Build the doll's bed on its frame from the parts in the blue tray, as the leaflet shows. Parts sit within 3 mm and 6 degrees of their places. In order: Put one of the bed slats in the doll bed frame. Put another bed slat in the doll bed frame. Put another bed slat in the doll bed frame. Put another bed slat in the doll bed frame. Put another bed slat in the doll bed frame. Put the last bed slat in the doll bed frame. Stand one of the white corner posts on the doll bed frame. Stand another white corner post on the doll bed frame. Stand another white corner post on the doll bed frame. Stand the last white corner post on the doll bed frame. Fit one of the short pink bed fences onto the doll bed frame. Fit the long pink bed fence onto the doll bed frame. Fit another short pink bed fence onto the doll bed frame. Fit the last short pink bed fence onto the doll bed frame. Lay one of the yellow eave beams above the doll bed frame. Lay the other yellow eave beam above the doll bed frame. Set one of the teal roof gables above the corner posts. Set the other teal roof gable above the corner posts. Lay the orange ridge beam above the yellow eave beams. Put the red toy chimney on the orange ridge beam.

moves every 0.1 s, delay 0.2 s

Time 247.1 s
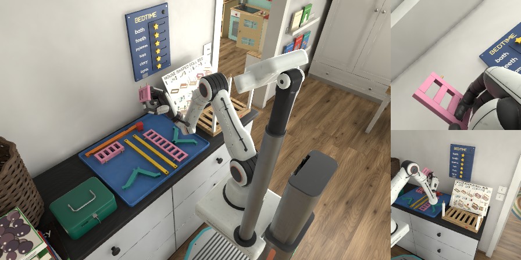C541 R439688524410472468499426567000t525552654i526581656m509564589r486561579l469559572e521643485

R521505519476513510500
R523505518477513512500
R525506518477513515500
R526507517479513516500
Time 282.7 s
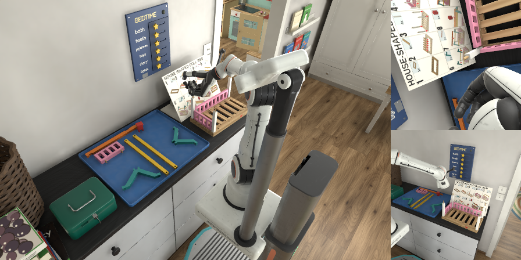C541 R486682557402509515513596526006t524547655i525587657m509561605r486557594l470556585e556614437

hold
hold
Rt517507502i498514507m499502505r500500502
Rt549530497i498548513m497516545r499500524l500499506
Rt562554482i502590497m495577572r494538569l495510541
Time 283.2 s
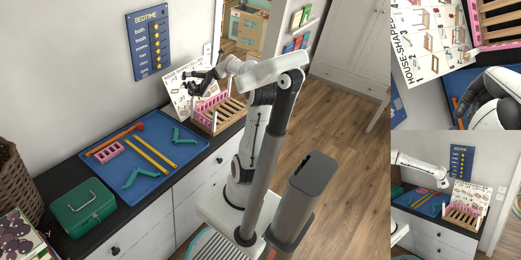C541 R485682557401509514512596526006t525547655i525587658m509561606r486557594l470556585e556614437

Rt546569463i509592475m497639538r490612564l483559562
Rt509569452i511553476m501632486r491637517l469606532
Rt487548464i510516488r495600473l480602491
R501499499t487522484i507509491m501514488r500526485l493542485
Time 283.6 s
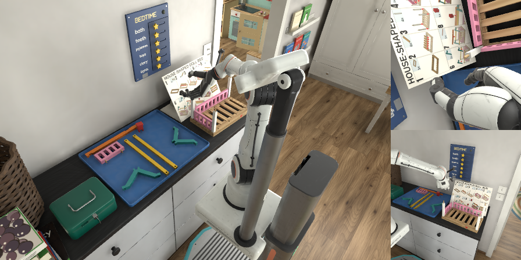C541 R485682557401509514513596526049t596613630i529690651m504676674r477637673l454591646e556614437

Rt493503501i505502499m500486512r501501498l500510491
Rt496489514i504491509m500422532r502468519l501491506
Rt487478523i503469525m501362495r506396512l511440517
Rt474472522i502464525m501372434r509365457l523393485
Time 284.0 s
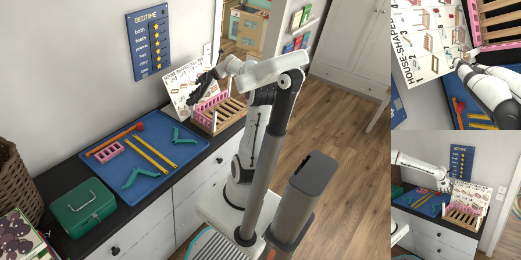C541 R485682557401509514512596526034t581645608i539699643m506701660r476692651l442664630e556614437

Rt470478513i501473516m501433419r508407420l523409445
Rt480491503i500485507r503470433l519462433
R500500499500500499500t493496501l505496464
Rt500496501m500501492r500500494l500501491
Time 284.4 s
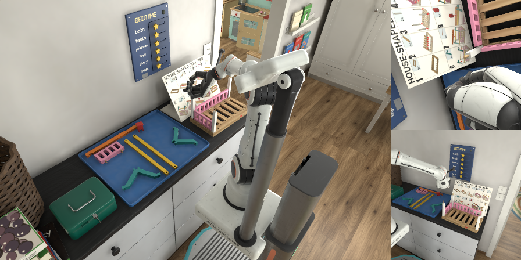C541 R485682557401509514512596526000t550615633i541660671m508556602r486552601l468553600e556614437

R499500498m500502494r500502494l500500497
R491503494501498497500t499497501
R482508490502494494500
R471515485503491490500
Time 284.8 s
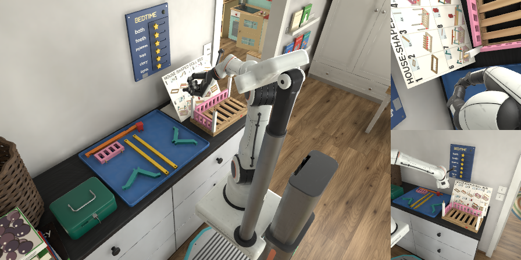C541 R485682557401510513513596526000t548611634i541656672m508557591r486553585l469553579e556614437

R463522482504488487500
R458527482506485486500
R455530482507483486500
R454530481508482486500
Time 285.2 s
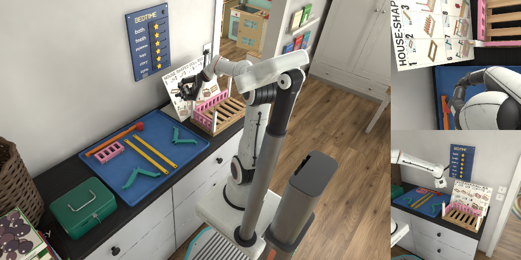C541 R472691549403525499524591535000t547611634i541656672m508557591r486554584l469553577e554614439

R454529480508481486500
R454527478508480487500
R453526476508479486500
R455524474508479486500
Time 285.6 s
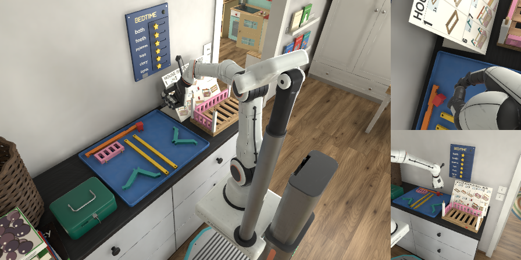C541 R452705540415546477529580553000t547611634i541656672m508557591r486554584l469553577e548616447

R456523472509479485500
R458522472509480485500
R459521472510480485500
R461522474512480486500
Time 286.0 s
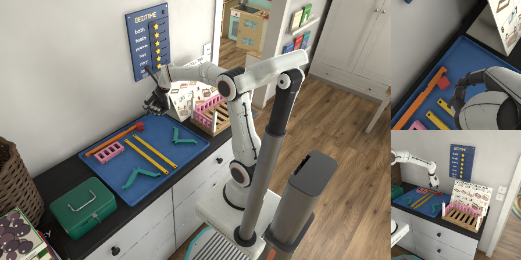C541 R434717528438568459525566571000t547611634i541656672m508557591r486554584l469553577e536620454

R461524473513481486500
R460527472514481487500
R459529471514480488500
R460529472514481489500
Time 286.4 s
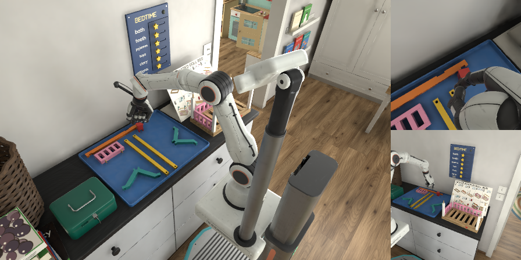C541 R418729516469586459514547587000t547611634i541656672m508557591r486554584l469553577e521626456

R465527475513483490500
R471525478511485492500
R478523483508489494500
R487520490505493496500
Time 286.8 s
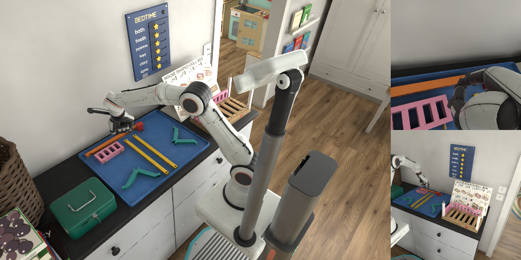C541 R402742505495596472495528596000t547611634i541656672m508557591r486554584l469553577e503636454

R495515497503497499500
R500507500
R502502500500500501500
R502499500
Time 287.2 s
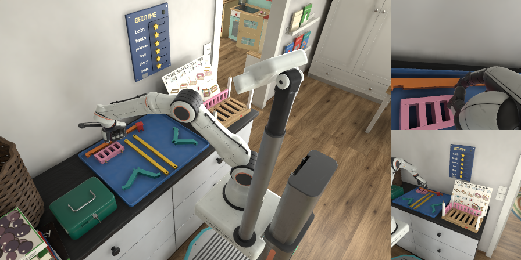C541 R397750502503598479487521597000t547611634i541656672m508557591r486554584l469553577e495642452

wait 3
R502498501
R503498501
hold
hold
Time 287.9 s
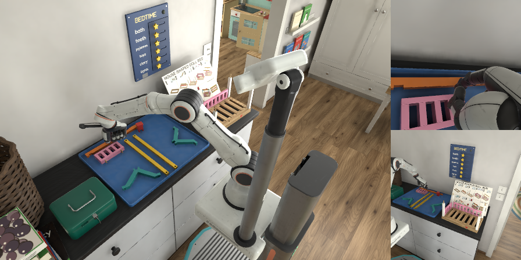C541 R397750502503598479487521597000t547611634i541656672m508557591r486554584l469553577e495642452

hold
R501505501
R501510501501500500500
R501511501
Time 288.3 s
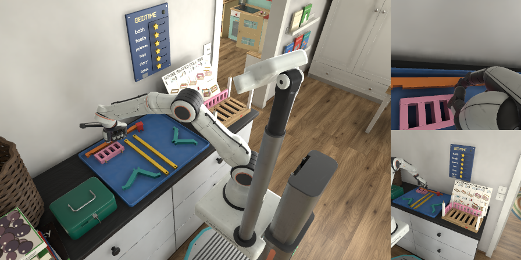C541 R397750502503598479487521597000t547611634i541656672m508557591r486554584l469553577e496642452

R500507500
R501504500500501500500
hold
R502499500500500500500
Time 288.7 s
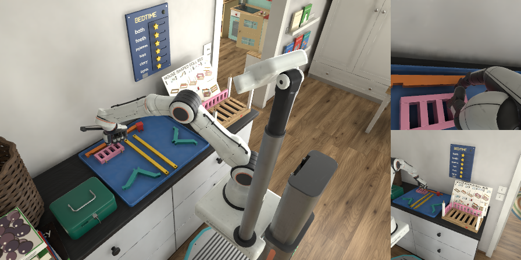C541 R397755503503598480487520597000t547611634i541656672m508557591r486554584l469553577e494643452

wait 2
R501500500
R501501500
R501502500
R502502500
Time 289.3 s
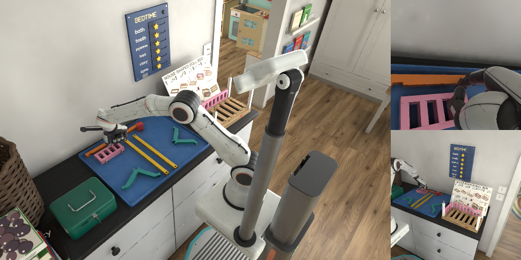C541 R397755503503598480487521597000t547611634i541656672m508557591r486554584l469553577e494644452

R502502500
hold
R501500500
hold
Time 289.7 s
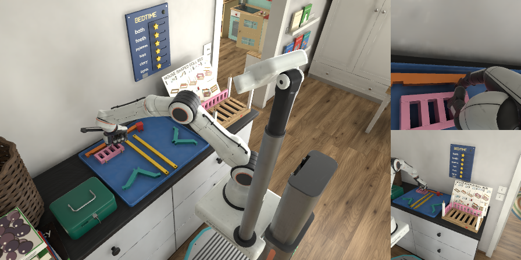C541 R397757503503598480487521597000t547611634i541656672m508557591r486554584l469553577e493644452

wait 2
R505499499
R508499497
R510499496
R509498496
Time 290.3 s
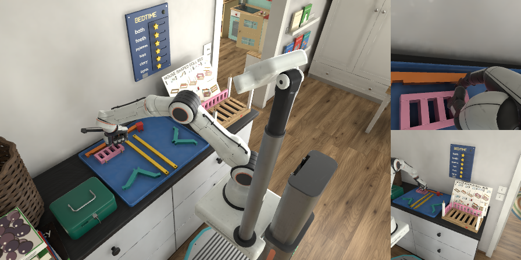C541 R398757502503598480487521597000t547611634i541656672m508557591r486554584l469553577e494644452

R509498497
R509499497
R509499497
R509498496
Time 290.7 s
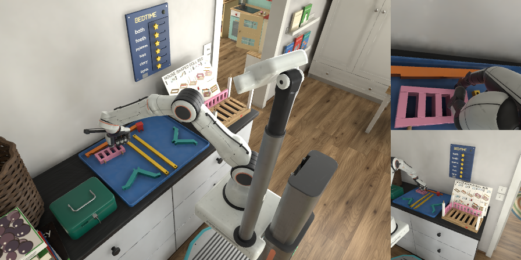C541 R402757501503598480487520597000t547611634i541656672m508557591r486554584l469553577e496641451

R510499495
R510499495
R509499495
R509499494
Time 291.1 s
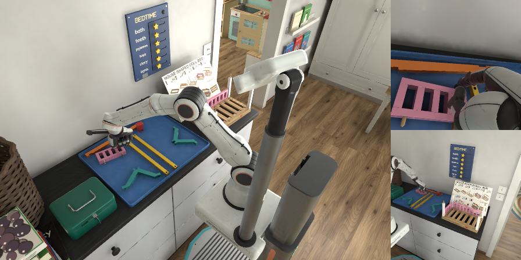C541 R405757499503598480487520597000t547611634i541656672m508557591r486554584l469553577e498639450

R510499494
R510498494
R509499494
R508499493
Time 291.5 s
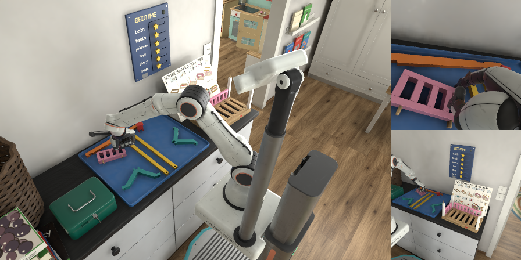C541 R409757496503598480487520597000t547611634i541656672m508557591r486554584l469553577e501636449

R508499492
R508499492
R508499492
R507499493
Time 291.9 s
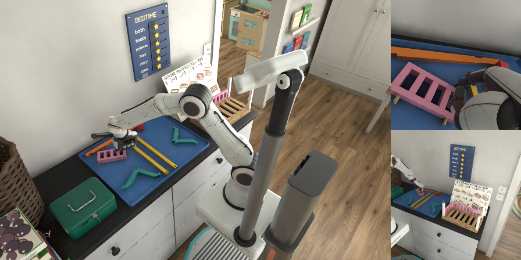C541 R412757493503598480487520597000t547611634i541656672m508557591r486554584l469553577e503634447

R507499492
R507499492
R506499491
R506499491
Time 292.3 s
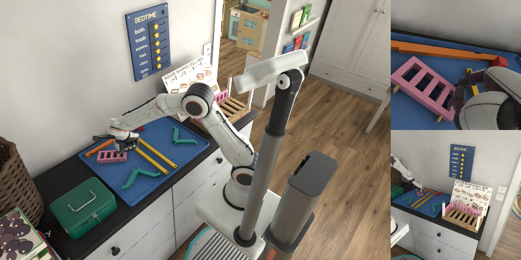C541 R415757490503598480487520597000t547611634i541656672m508557591r486554584l469553577e505632446

R505499491
R505499491
R505499491
R504499491
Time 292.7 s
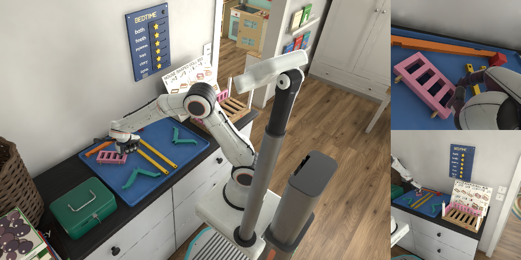C541 R416757486503598480487520597000t547611634i541656672m508557591r486554584l469553577e507630444

R504499490
R504499490
R504499490
R504499491
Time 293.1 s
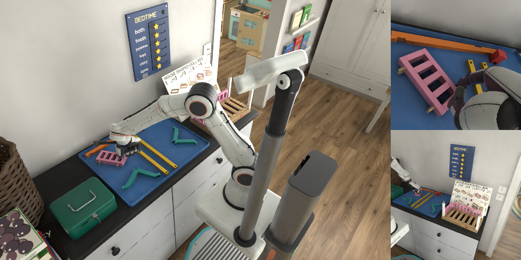C541 R418757482503598480487520597000t547611634i541656672m508557591r486554584l469553577e508629442

R503499490
R502499490
R501499490
R502498490
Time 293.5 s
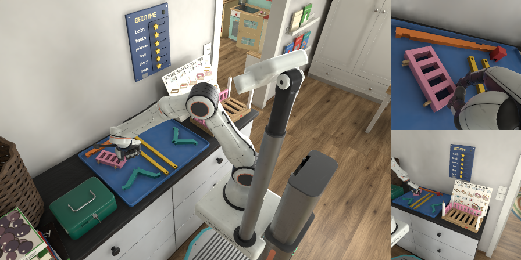C541 R419757477503598480487520597000t547611634i541656672m508557591r486554584l469553577e509629441

R502498490
R501499489
R500500488
R499499487
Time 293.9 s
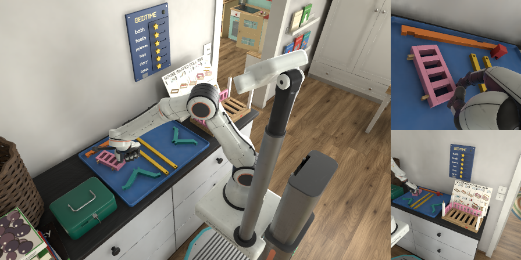C541 R419757473503598480487520597000t547611634i541656672m508557591r486554584l469553577e509628439

R498499485
R498499486
R499499492
hold
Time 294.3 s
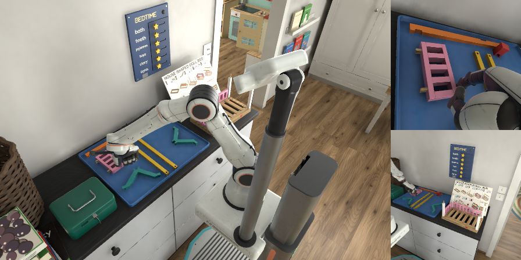C541 R418757467503598480487520597000t547611634i541656672m508557591r486554584l469553577e509628437

hold
hold
R502492501
R502485501
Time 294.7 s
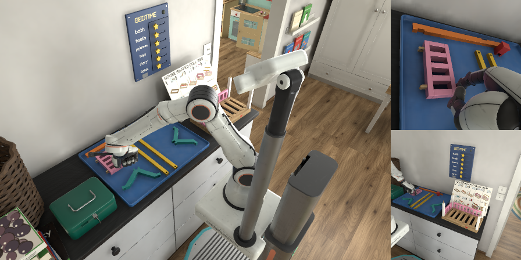C541 R417757466503598480487520597000t547611634i541656672m508557591r486554584l469553577e509628436

R502482501499499500500
R502483500498498499500
R502485499498496498500
R502487498497494498500
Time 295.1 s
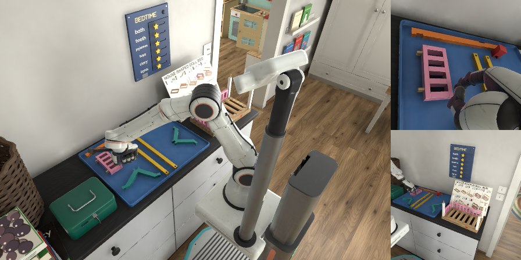C541 R417751466503598479487521597000t547611634i541656672m508557591r486554584l469553577e511627436

R503490498496494498500
R502491498496494498500
R502493498496494498500
R502494498496494498500
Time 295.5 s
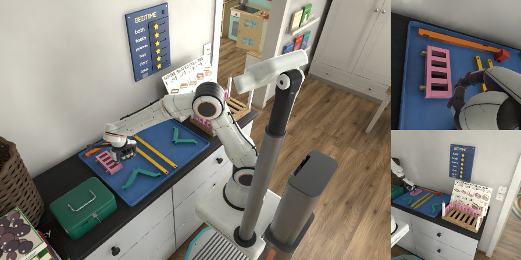C541 R418746465508596475479526594000t547611634i541656672m508557591r486554584l469553577e514625437

R502495497496494498500
R501495497496493498500
R501496498496493497500
R501496498496494498500
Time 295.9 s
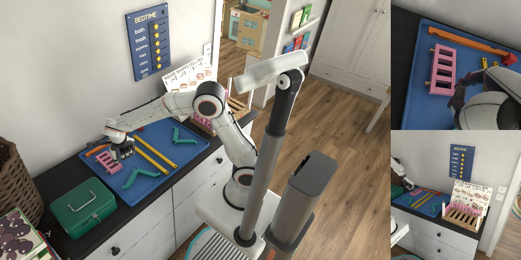C541 R419744463514595471472532590000t547611634i541656672m508557591r486554584l469553577e514625437

R501496498496494498500
R501495498497494498500
R501496498497494498500
R501497498496493498500
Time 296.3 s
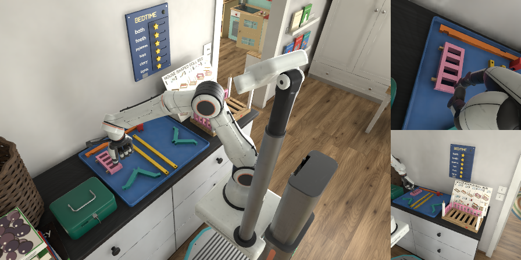C541 R419742462521592467464538585000t547611634i541656672m508557591r486554584l469553577e513626439

R500496498496493498500
R500496498495492498500
R500496497493489498500
R500496497492486498500
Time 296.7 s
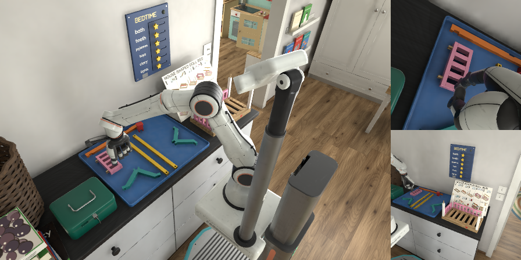C541 R419741461528589465457544579000t547611634i541656672m508557591r486554584l469553577e512627440

R498497497489480498500
R498498498487476499500
R498500502486475501500
R498502505486474504500
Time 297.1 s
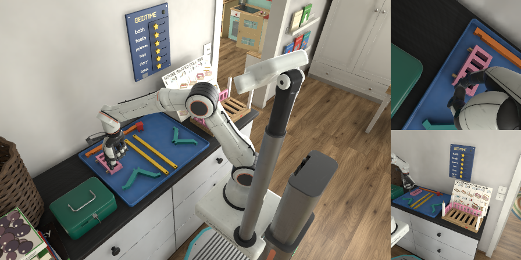C541 R418740459541583462441556558000t547611634i541656672m508557591r486554584l469553577e509629442

R499505510488475507500
R500506513489476510500
R500507516491475512500
R499508519492475514500
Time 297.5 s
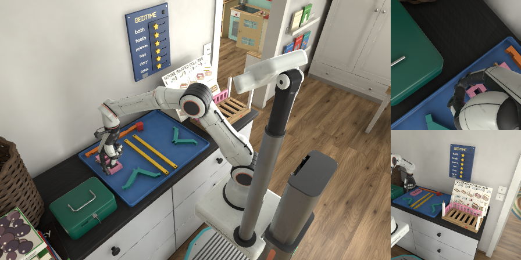C541 R417741462551579465422559520000t547611634i541656672m508557591r486554584l469553577e504634449

R498507520494476516500
R497506520496477517500
R495504518498478517500
R492502517500478517500
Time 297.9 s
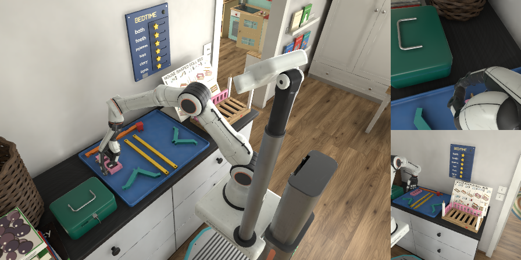C541 R416745470545586475411541481000t547611634i541656672m508557591r486554584l469553577e502637455

R489501516501478518500
R487500516501479518500
R487499516502482516500
R489500513503486513500
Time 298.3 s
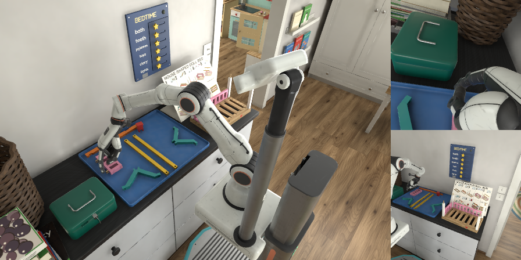C541 R410746478527596488415518450000t547611634i541656672m508557591r486554584l469553577e502640460

R491499511502490510500
R494499509502493507500
R497499505
hold
